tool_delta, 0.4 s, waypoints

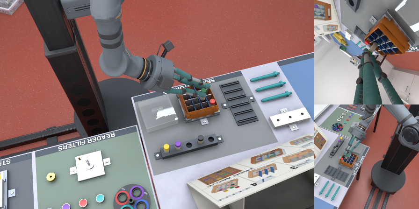R 93 815 581, 82 57 6, -57 82 -5, 21. Camera 924, -5 84 54, 100 6 0

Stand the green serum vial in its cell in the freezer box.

R500509506500500500497
